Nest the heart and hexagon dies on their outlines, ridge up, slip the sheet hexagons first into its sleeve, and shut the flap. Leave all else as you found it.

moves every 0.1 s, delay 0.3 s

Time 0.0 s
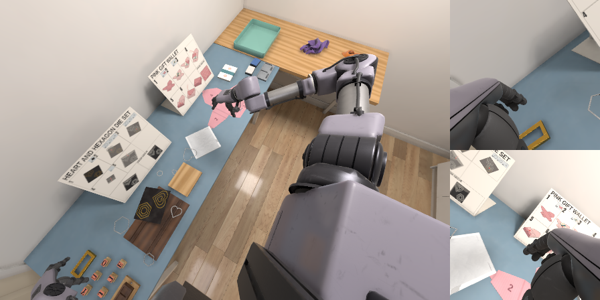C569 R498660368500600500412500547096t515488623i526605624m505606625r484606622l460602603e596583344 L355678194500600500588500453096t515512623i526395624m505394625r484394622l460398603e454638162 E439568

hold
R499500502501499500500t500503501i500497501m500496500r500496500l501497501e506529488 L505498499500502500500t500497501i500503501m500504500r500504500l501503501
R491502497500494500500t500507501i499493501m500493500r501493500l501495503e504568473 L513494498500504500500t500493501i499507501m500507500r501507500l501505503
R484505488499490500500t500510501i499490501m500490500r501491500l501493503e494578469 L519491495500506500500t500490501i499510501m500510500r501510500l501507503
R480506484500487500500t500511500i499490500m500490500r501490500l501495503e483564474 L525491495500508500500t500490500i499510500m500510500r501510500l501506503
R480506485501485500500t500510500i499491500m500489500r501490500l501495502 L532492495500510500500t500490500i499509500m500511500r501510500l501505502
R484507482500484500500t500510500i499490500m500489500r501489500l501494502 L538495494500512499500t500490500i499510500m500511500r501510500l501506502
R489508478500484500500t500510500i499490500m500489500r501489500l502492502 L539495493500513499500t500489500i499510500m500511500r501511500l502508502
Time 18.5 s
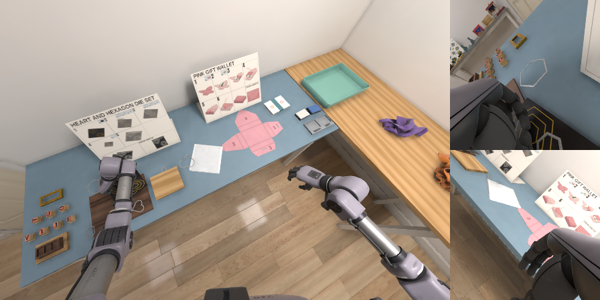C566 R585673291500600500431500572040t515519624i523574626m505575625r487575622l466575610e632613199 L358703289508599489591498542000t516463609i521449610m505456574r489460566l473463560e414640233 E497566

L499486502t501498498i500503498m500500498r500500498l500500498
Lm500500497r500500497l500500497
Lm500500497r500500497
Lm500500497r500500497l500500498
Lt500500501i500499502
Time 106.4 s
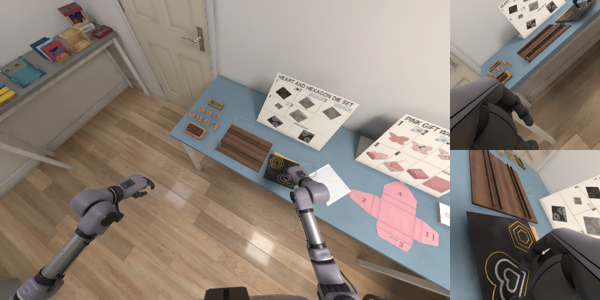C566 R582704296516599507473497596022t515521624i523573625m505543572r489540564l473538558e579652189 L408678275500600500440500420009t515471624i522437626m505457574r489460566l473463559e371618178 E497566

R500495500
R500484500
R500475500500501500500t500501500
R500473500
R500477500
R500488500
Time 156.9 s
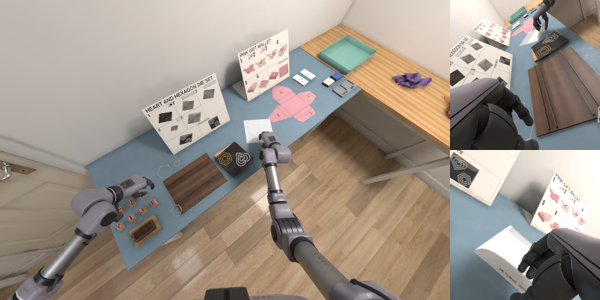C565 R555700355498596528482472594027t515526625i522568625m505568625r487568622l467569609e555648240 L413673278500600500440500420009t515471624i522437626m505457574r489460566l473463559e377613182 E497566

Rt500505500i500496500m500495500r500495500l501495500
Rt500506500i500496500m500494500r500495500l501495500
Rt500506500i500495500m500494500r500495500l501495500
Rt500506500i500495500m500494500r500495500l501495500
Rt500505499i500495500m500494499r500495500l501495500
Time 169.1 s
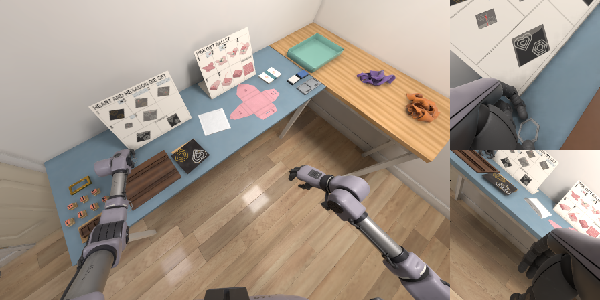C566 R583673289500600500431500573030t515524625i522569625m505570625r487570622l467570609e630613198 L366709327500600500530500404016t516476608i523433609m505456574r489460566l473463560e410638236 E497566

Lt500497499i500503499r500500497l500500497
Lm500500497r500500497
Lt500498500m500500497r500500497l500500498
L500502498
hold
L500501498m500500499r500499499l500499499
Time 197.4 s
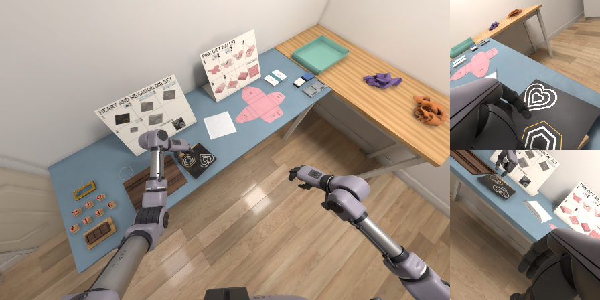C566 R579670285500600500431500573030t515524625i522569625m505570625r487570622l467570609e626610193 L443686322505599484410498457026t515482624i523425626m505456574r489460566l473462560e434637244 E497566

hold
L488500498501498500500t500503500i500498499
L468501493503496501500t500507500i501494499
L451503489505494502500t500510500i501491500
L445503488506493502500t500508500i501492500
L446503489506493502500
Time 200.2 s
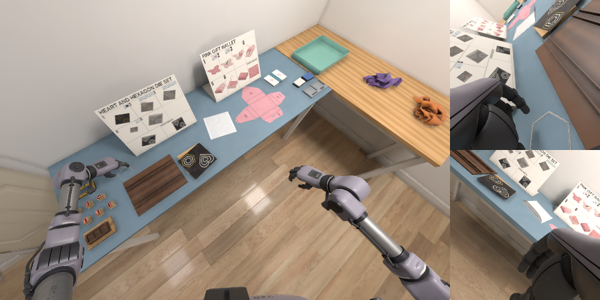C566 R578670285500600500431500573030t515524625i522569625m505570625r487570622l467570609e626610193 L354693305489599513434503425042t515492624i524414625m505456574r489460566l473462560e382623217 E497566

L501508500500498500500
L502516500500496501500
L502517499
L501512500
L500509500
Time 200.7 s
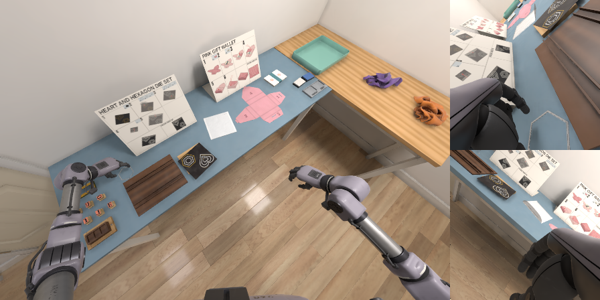C566 R578670285500600500431500573030t515524625i522569625m505570625r487570622l467570609e626610193 L354695305489599512435502424042t515492624i524414625m505456574r489460566l473462560e383624217 E497566

L500507500
L500504500
hold
L500502500
Lt500497500i500503500
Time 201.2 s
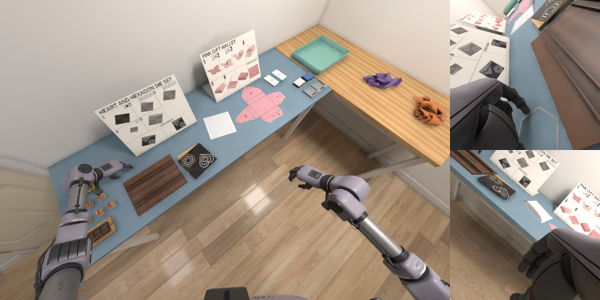C566 R578670285500600500431500573030t515524625i522569625m505570625r487570622l467570609e626610193 L355701305488599512436502423042t515493624i524414625m505456574r489460566l473462560e386626219 E497566

Lt500494500i500506500
hold
Lt500496500i500506500
Lt500497500i499505500
Lt500497500i499505500
Lt500497500
Lt500497500i499505500
Li500504500l500500499
Lt501495500i500506500m500500497r500500497l500500497
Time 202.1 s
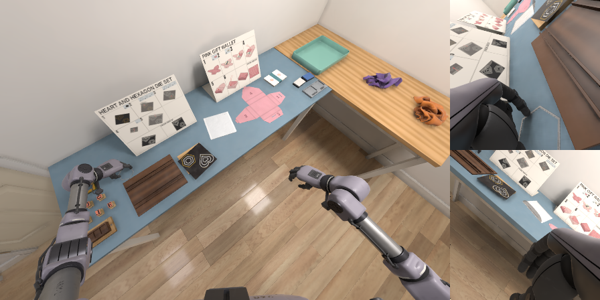C566 R578670285500600500431500573030t515524625i522569625m505570625r487570622l467570609e626610193 L355701305488599513436502423036t515489624i524420625m505456574r489460566l473462560e386626220 E497566

L500502498500500500500
Lm500500497r500500497l500500497
Lm500500497r500500497l500500498
hold
L500501499m500500497r500499498l500499498
L500500499
hold
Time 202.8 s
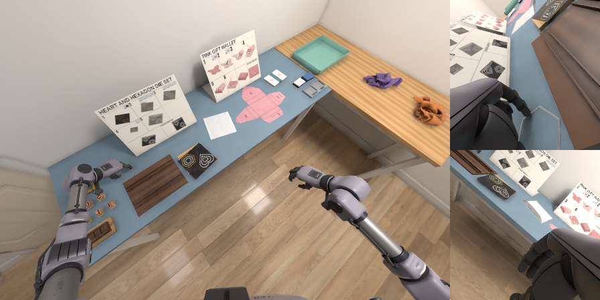C566 R578670285500600500431500573030t515524625i522569625m505570625r487570622l467570609e626610193 L355701305488598513436503423035t515488624i523420626m505456570r489460562l473462556e386626219 E497566

L500499499
L500498500
L500497500
L500497500
L500497500
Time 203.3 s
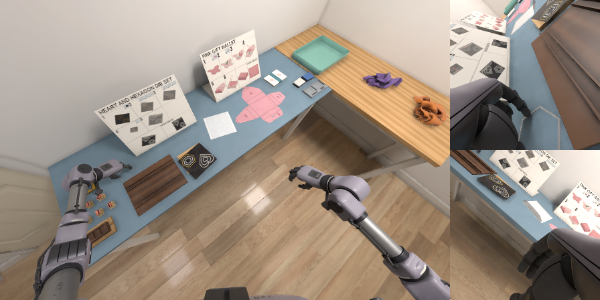C566 R578670285500600500431500573030t515524625i522569625m505570625r487570622l467570609e626610193 L355700304488599513436502423035t515488624i523420626m505456567r488459560l473462554e385626219 E497566

L500496500
L500493500
L500491500
L500491499
L500490500
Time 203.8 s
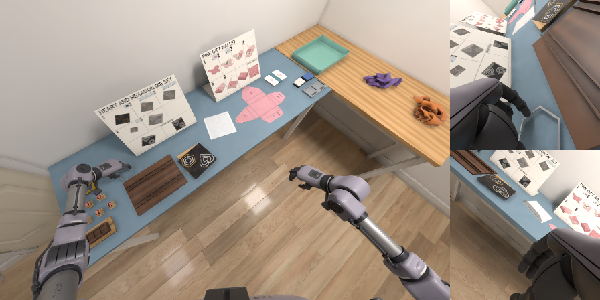C566 R579670285500600500431500573030t515524625i522569625m505570625r487570622l467570609e626610193 L355698305488599513436502423035t515488624i523420626m505456567r488459560l473462554e385625218 E497566

L500491500
L500493500
L500496500
L500497500
hold
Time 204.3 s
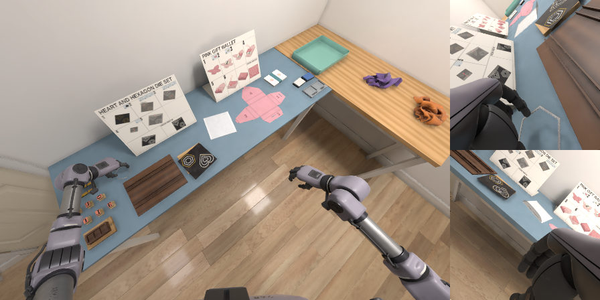C566 R578670285500600500431500573030t515524625i522569625m505570625r487570622l467570609e626610193 L355694305488598513436502423035t515488624i523420626m505456567r488459560l473462554e383624215 E497566

hold
hold
L504500501500502500500
L508500502500504500500
L515500503500508500500
L522499505500511500500
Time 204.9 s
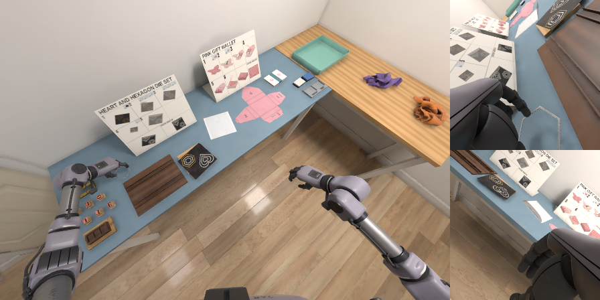C566 R578670285500600500431500573030t515524625i522569625m505570625r487570622l467570609e626610193 L355693304488599513436502423035t515488624i523420626m505456567r488459560l473462554e382624215 E497566

L531499507500513500500
L537500507500514500500
L542500508500515499500
L544500509500516499500
L544499510500514500500
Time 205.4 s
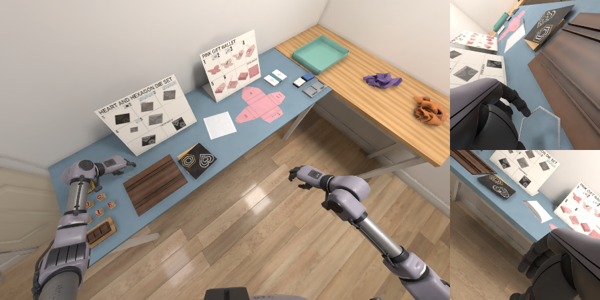C566 R578670285500600500431500573030t515524625i522569625m505570625r487570622l467570609e626610193 L366692307491598515424502436035t515488624i523420626m505456567r488459560l473462554e385626217 E497566

L545499509499512500500
L546500509499509500500
L546500510500506500500
L546500510
L545500509
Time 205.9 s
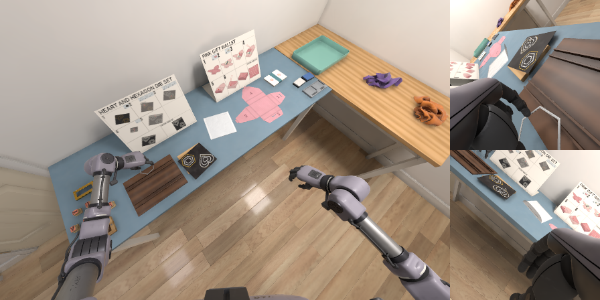C566 R579670285500600500431500573030t515524625i522569625m505570625r487570622l467570609e626610193 L390692312495599516410502457035t515488624i523420626m505456567r488459560l473462554e395633221 E497566

L546500509
L546499510
L546499510
L545499510
L543500509
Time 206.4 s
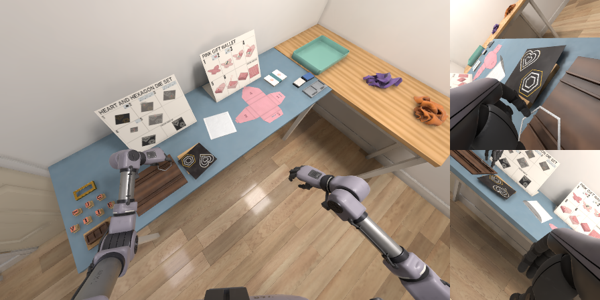C566 R579670285500600500431500573030t515524625i522569625m505570625r487570622l467570609e626610193 L414692317495599516408502460035t515488624i523420626m505456567r488459560l473462554e411640224 E497566

L540500508
L533500507
L526500505
L518499503
L512500502
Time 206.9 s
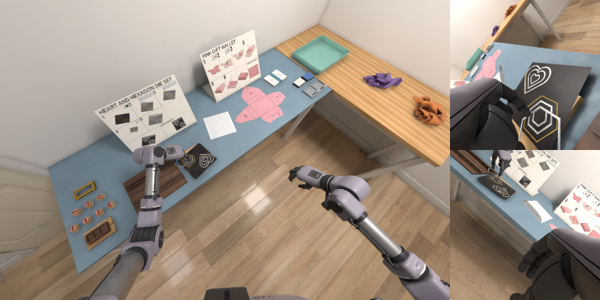C566 R579670285500600500431500573030t515524625i522569625m505570625r487570622l467570609e626610193 L436692322495599516408502460035t515488624i523420626m505456567r488459560l473462554e430644229 E497566

L505503501
L502507501
L500507500
L500506500
hold
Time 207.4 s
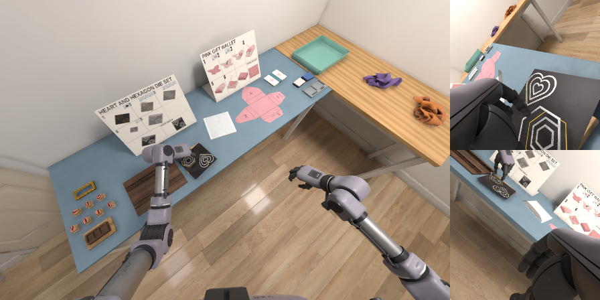C566 R578670285500600500431500573030t515524625i522569625m505570625r487570622l467570609e626610193 L443693323495599516408502460035t515488624i523420626m505456567r488459560l473462554e438644230 E497566

hold
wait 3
L500503500500501500500
L499506500
L499507500
L500506500
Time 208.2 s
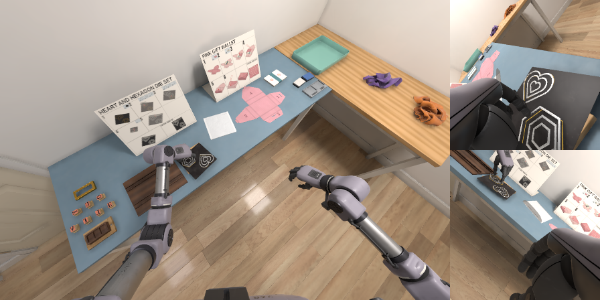C566 R578670285500600500431500573030t515524625i522569625m505570625r487570622l467570609e626610193 L443695323495599516408502460035t515488624i523420626m505456567r488459560l473462554e438644230 E497566

Lt500494499i499507499m500500499r500500499
Lt500495499i500506499l500499500
Lt500495500i500505500
hold
hold
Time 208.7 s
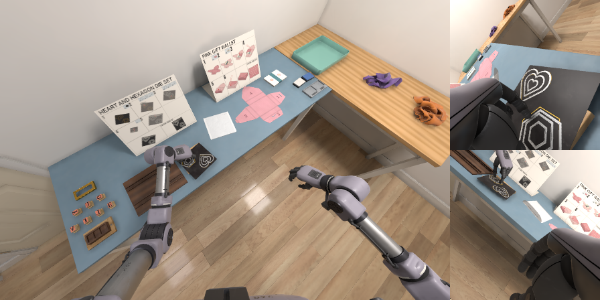C566 R579670285500600500431500573030t515524625i522569625m505570625r487570622l467570609e626610193 L443697324495599517408502461029t515484624i523425625m505456567r488459560l473462554e438644231 E497566

hold
Li500503499
Lt500503500i500499500m500500502r500500501l500501501
Lt500508500i501493500m500500505r500501505l500501504
Lt500512501i501488501m500500506r500501506l500502505
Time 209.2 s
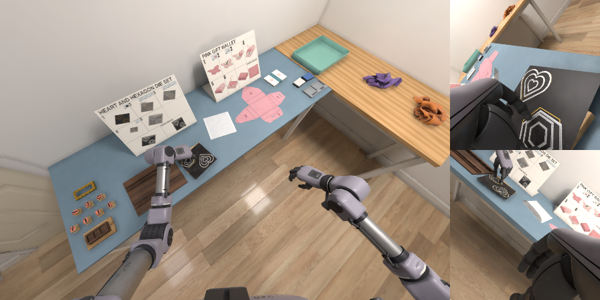C566 R578670285500600500431500573030t515524625i522569625m505570625r487570622l467570609e626610193 L443697324496599517408503461023t515480624i523427626m505456566r488459559l472461554e438644231 E497566

L500501500t500510500i501488500m500500506r500501505l500501504
Lt500508500i501490500
Lt500506500i501494500
Li500496500
hold
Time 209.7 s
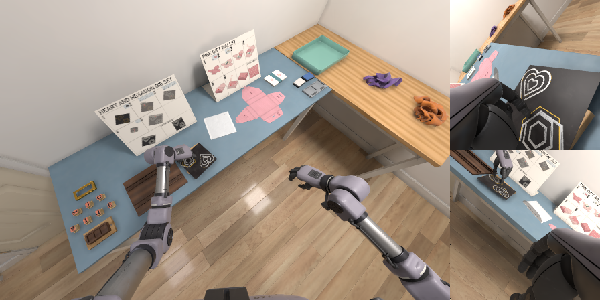C566 R578670285500600500431500573030t515524625i522569625m505570625r487570622l467570609e626610193 L443697324495599517408502461036t515489625i524419626m505456573r489460565l473463559e438644231 E497566

L500499499t501500500i500499500
L500495499t500494500i499507500m500500498r500500499l500500499
L500484500t500493500m500500497r500500497l500500497
L500474501t500494500m500500497
L500473501t500502500i500498500m500500502r500500502l500500502
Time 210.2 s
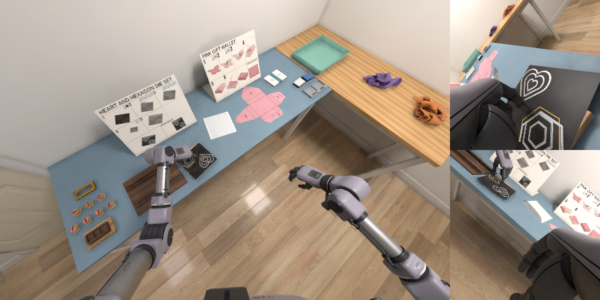C566 R579670285500600500431500573030t515524625i522569625m505570625r487570622l467570609e626610193 L443697323495599516408502461044t515494624i524413625m505456574r489460566l473462559e438644231 E497566

L500478500l500500503
L500487500m500500502
hold
hold
hold
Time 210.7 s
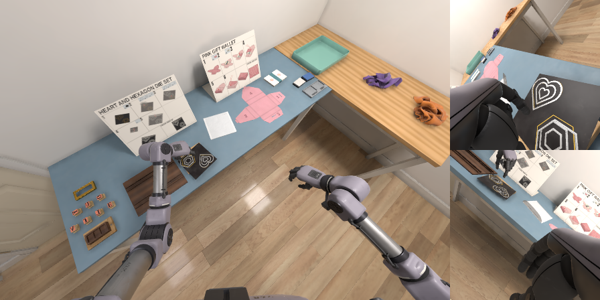C566 R578670285500600500431500573030t515524625i522569625m505570625r487570622l467570609e626610193 L443685323495598517408502461039t515491625i524417626m505456574r489460566l473462559e438644231 E497566

B501498503
B505494513
L500500500 B511488528
B517481543
B521476554
B525472565
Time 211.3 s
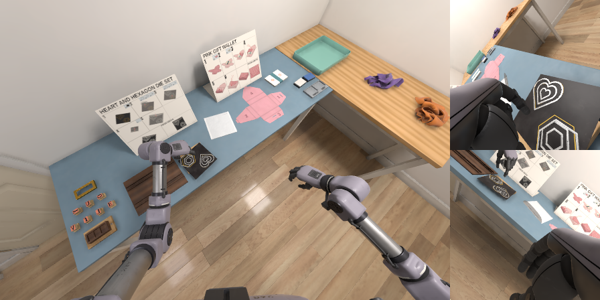C566 R578670285500600500431500572030t515524625i522569625m505570625r487570622l467570609e626610195 L442685323495599516408502460040t515491625i524416625m505456574r489460566l473462560e438644231 E497566

B528469571
B531467576
B531467576
B529469574
B527471570
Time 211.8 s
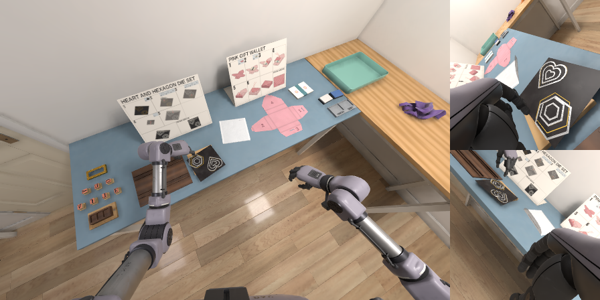C566 R581674290500600500430500571030t515524625i522569625m505570625r487570622l467570609e630614200 L444689326495599516409502459040t515491625i524416625m505456574r489460566l473462560e441648234 E497566

B524474560
B520478551
B514484537
B508490523
hold
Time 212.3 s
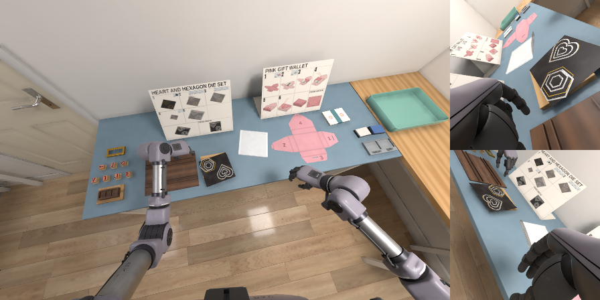C566 R582675288500600500430500572030t515524625i522569625m505570625r487570622l467570609e630615198 L446689325495599516409502459040t515491625i524416625m505456574r489460566l473462560e442648233 E497566

hold
hold
hold
hold
hold
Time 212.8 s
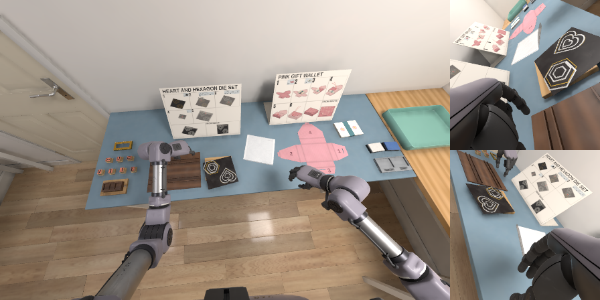C566 R582670288500600500431500573030t515524625i522569625m505570625r487570622l467570609e629610197 L446685326495599516408502460040t515491625i524416625m505456574r489460566l473462560e441644234 E497566

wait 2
Rt500494501i501507502m500494497r500498499
Rt499482502i502519503m500482483r501484490l502491498
Rt500471500i503528500m500474463r502474473l505475486
Rt500471497i503526497m500482460r501475456l506469467
Rm500494473r500489460l503480456
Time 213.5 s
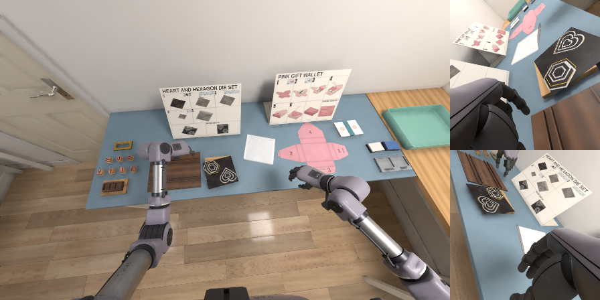C566 R582670288500600500431500573032t515523625i523571626m505568625r487569621l467570609e629610197 L446685326495599516408502460040t515491625i524416625m505456574r489460566l473462560e441644234 E497566

Rm500499488r500497475l501493470
Rt500497499m500500495r500499493l500501485
Rm500500496r500500496l500501495
R497501501500499501500t500502501i500498501m500501497 L503500499500502498500t500498500i500503500
R487503506502495502500t500505501i499494501 L512500496499509493500t500495500i499506500
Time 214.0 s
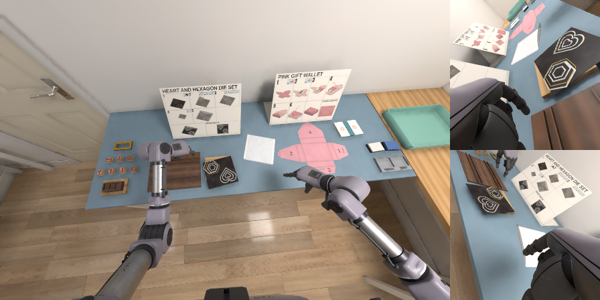C566 R582670288500600500431500573070t515489623i526604625m505543579r489540570l473537565e629610197 L446685326495599516408502460040t515491625i524416625m505456574r489460566l473462560e441644234 E497566

R476505510503491504500t500509501i499491501 L520500493498515489500t500491500i499509500
R468506514504489506500t500511501i499491500 L522501492497517487500t500490500i499510500
R465507515504488507500t500511501i499491500 L525502492496518487500t500491500i499511500
R461508517504486507500t500506499i499491500 L526504492495518486500t500492500i499511500
R458509518504485508500t500504499i499490500 L525504492495518486500t500491500i500505500
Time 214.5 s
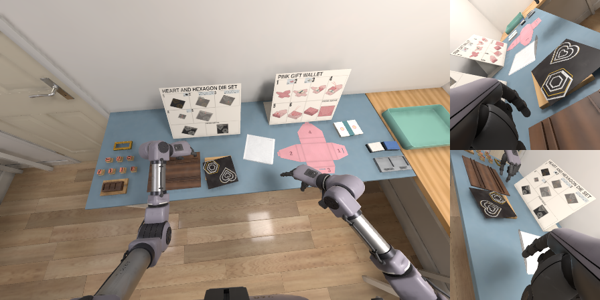C566 R576671290497600502427496568063t515492624i525598626m505544574r489540566l473538560e622620197 L451685325505599515405510471032t515487625i523422626m505456574r489460566l473462560e440643235 E497566

R457509520504484509500t500506499i499490499 L524505492494518487500t500496500i500504500
R458509520504484509500t500509500i499490500 L523506493494516489500t500496500
R457509520503484509500t500510500i499490500 L521507495494514491500t500497499i499504499r500500499
R456510520502484510500t500510500i499489500 L516507496495511493500t500499500i500501500r500500499
R455510520502484510500t500508500i499489500 L509508498497507496500t500499500i500499500r500499500
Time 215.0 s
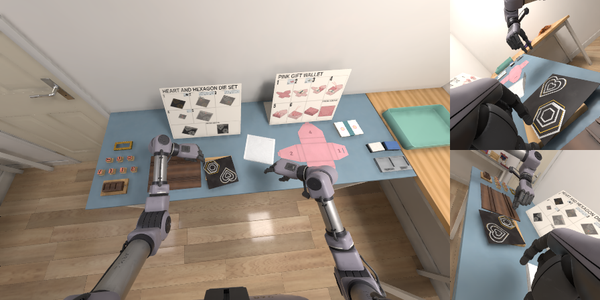C566 R555676299482598507414481546042t515506625i524582626m505544574r489540566l473538560e595641207 L465687320531595501405531500013t515474625i522435626m505456574r489460566l473462560e440639245 E497566

R457509520502484510500t500508500i500495500 L503510499r500500501
R458509519501485509500t500509500i500495500 L500509499t500499500
R462509518500486508500i500499500 L499506500
R465509517500487508500t500503499i499493499m500500499l500500499 L500503501
R468508516500488507500t500501500i500499500m500499500l500499500
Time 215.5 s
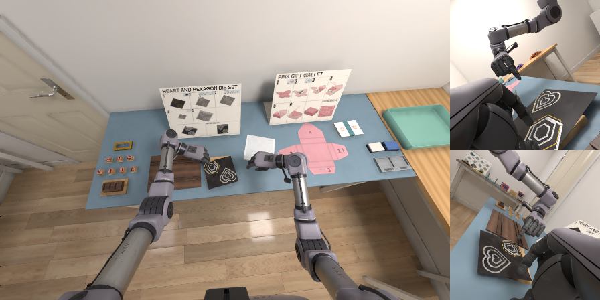C566 R532681309463593503409463518020t515520625i522566626m505544574r489540566l473538560e571647226 L472691318540591489410542513010t515471624i522437625m505456574r489460566l473462560e442632255 E497566

R472507514499490506500t500501500m500500501l500499500
R474506512499491506500t500505499i500497499m500500499l500500499
R477506511499492505500t500502500i500501500m500501500l500501500
R480506510499493504500t500501500
R482505509499494503500t499500501m500500501l500500501
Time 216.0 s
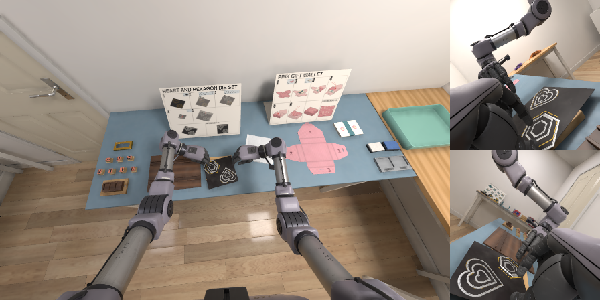C566 R513685317451587492413451498012t515526624i522563626m505543574r489540566l473537559e557642246 L472693318540591489410541513010t515471624i522436625m505456574r489460567l473462560e442631256 E497566

R486506506500495503500t500501500
R493508503
R498510501500499500500
R501509500
R500506500
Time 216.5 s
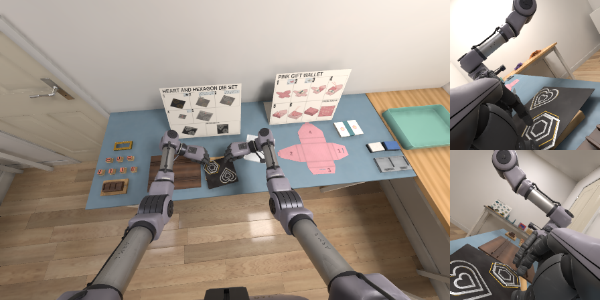C566 R502688322446582484418444488010t515529625i522563626m505544574r489540566l473538560e551632262 L472693318540591489410541513010t515471624i522436625m505456574r489460567l473462560e442632256 E497566

hold
R500501500
hold
hold
R500506500 L500502501
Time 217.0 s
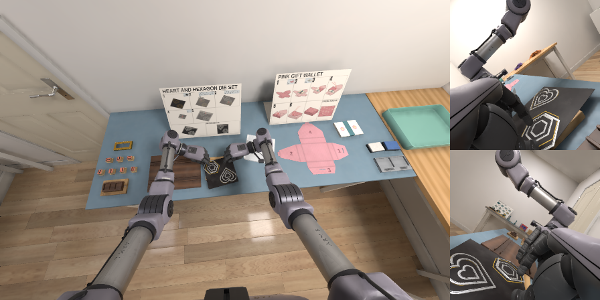C566 R502692322446582484418444487009t515530624i522564626m505544575r489540566l473538560e550629265 L472693318540591489410541513010t515471624i522436625m505456574r489460567l473462560e442632256 E497566

R499511500 L501505502499499500500
R499510500 L501505502
R500506500 L500504501
R500504500 L500504499
hold
Rt499497501 L500502500
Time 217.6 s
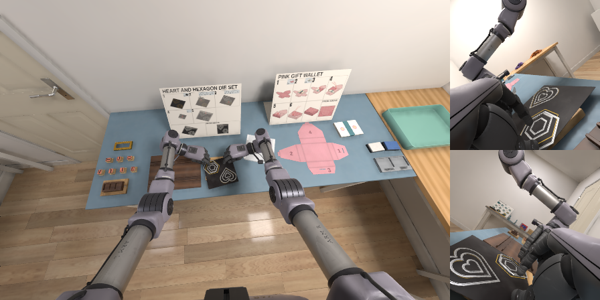C566 R502695322445582484418444487009t515530624i522564626m505544575r489540566l473538560e550625270 L472694319540591489410541512010t515471624i522436625m505456574r489460567l473462560e442630258 E497566

Rt499496501
Rt498495501 L500501500
Rt498494501 L501501499
Rt498493502 L502501499
Rt498493502 L503501499
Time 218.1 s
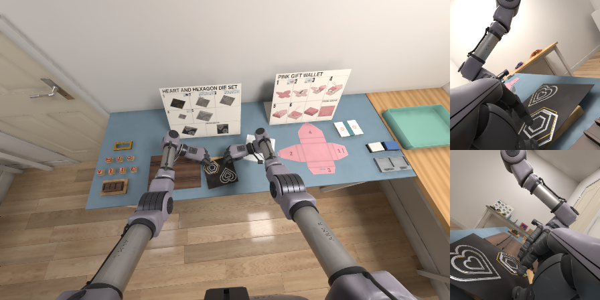C566 R502696322446582484418444487006t516533624i522564626m505544575r489540566l473538560e550622272 L472696318540591489410541512009t515470624i522436625m505456574r489460567l473462560e442630258 E497566

Rt498492502
L502501499
Rt497491501
Rt497490501 L501501498t499502500
L502501498
Rt496490502 L502501498500500499500
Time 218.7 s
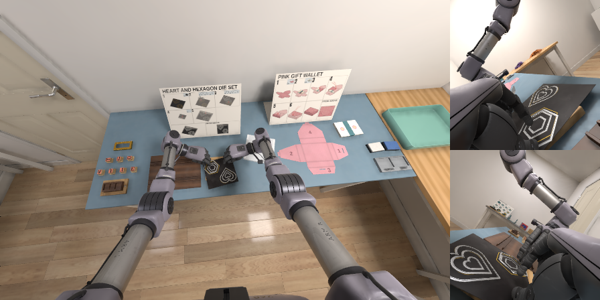C566 R502695322446582484418444487006t516532624i522564626m505544575r489540566l473538560e550622272 L473696318540591489410541512009t515470624i522436625m505456574r489460567l473462560e443630258 E497566

Rt496489502 L503501498
L502501498t500501501
L503501498
Rt496488502 L502501498t501501501
hold
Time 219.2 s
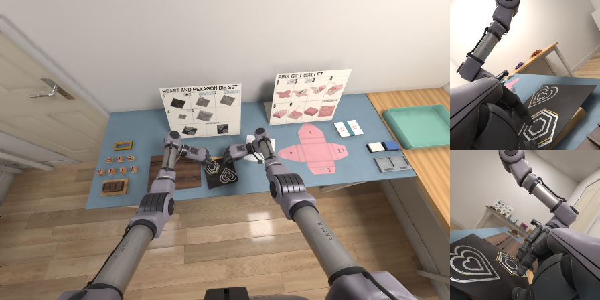C566 R502695322446582484418444487007t516532624i522564626m505544575r489540566l473538560e550622272 L474696318541591489410542512010t514471624i522436625m505456574r489460567l473462560e443630257 E497566

Rt495487502
hold
Rt495486502
hold
Lt501501500
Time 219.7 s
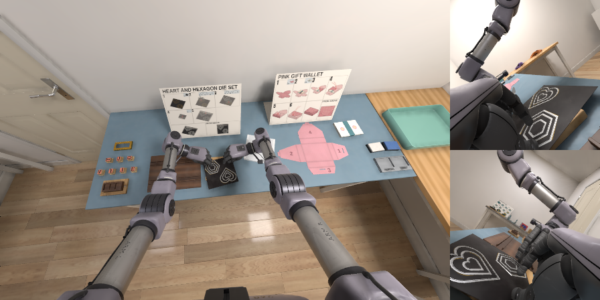C566 R502695322446582484418444488007t516531624i522564626m505544575r489540566l473538560e550622272 L475696318541591489410542512009t515470625i522436625m505456574r489460567l473462560e444631257 E497566

Rt494485502
hold
R500502498 L499501500t500502500
R500498498t494484501 L498497500
R500494498 L498493499
R501490498 L500489499t500501500
R502488499 L501487499500499500500t500499500
R506491497499501500500t502504500 L499491494499493498500
R510496493497501499500t504511499 L497496487497486495500
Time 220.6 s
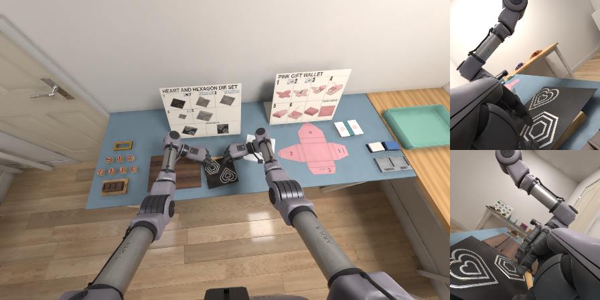C566 R501693322446583484418444487018t511521625i522564626m505544575r489540566l473538560e550627268 L474694317541591489410542512010t515472624i522436625m505456574r489460567l473462560e443632256 E497566

R512499490496500499500t504512499 L496499481496482494500
R512498492497500500500t503508499 L497499482496481494500
R513498493497500499500 L497498483497481494500
R513499492497500499500 L497499483497481493500
R513499492496500499500 L496499482497481493500
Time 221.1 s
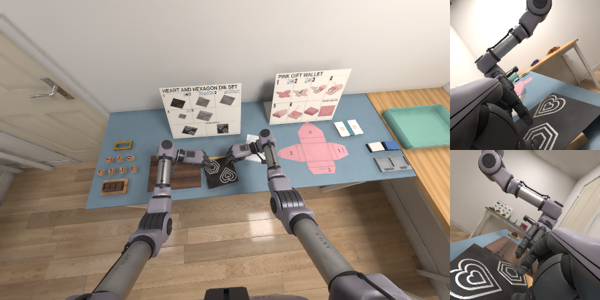C566 R506690319447583481417445490012t514527625i522564626m505544575r489540566l473538560e552633261 L473690312547588494412547492009t515471624i522436625m505456574r489460567l473462560e441640242 E497566

R512498493496501499500 L497499483497482494500
R508499495 L499499489498489496500
hold
hold
hold
